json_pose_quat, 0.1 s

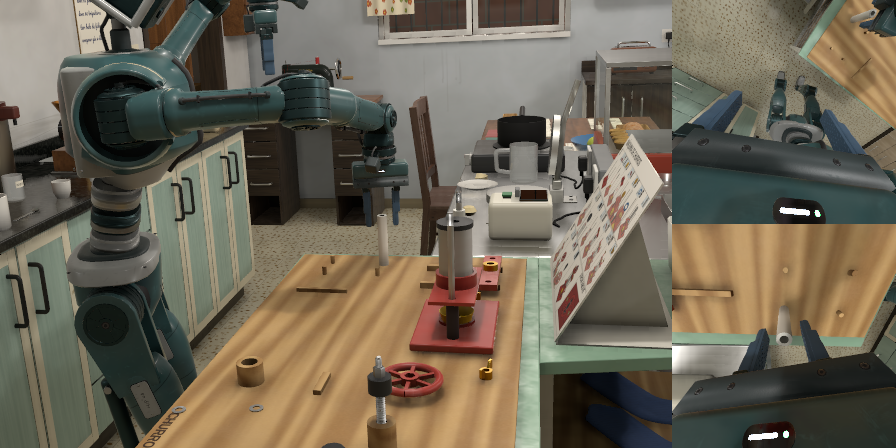R 516 -58 988, 0 0 -100, -99 10 0, 44. L 316 157 1295, 0 0 -100, 0 -100 0, 110. Base. Camera 243 -1668 1442, 11 96 -27, 99 -13 -6
{"right": {"position": [0.516, -0.058, 0.988], "rotation": [0.000, -0.670, 0.742, 0.000], "gripper": 0.044}, "left": {"position": [0.316, 0.157, 1.295], "rotation": [0.001, 1.000, 0.001, 0.000], "gripper": 0.110}, "base": [0.000, 0.000, 0.000]}

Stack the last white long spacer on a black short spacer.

{"right": {"position": [0.516, -0.058, 0.984]}, "left": {"position": [0.316, 0.157, 1.294]}}
